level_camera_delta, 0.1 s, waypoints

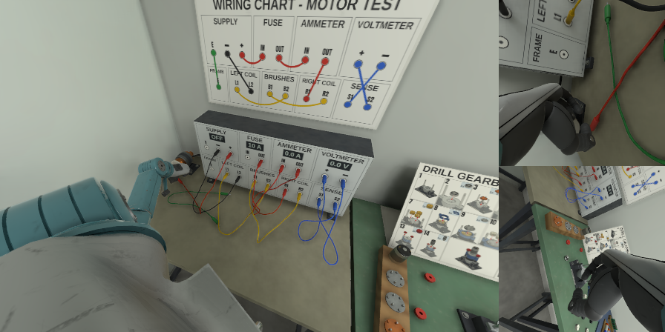R 501 470 -115, 39 92 3, -6 0 100, 11, tips 18 28 106, 17 66 108, 6 43 74. L -319 600 625, -37 85 38, -72 0 -70, 12, tips 17 -28 107, 17 -66 108, 6 -44 74. Base. Head 46 40. Camera 633, 0 65 76, 100 0 0

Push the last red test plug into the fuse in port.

R500500500500498500499t500500500i500500499m500500500 L500499500500500500499t500500500i500500500m500500500 B500500500 E497503
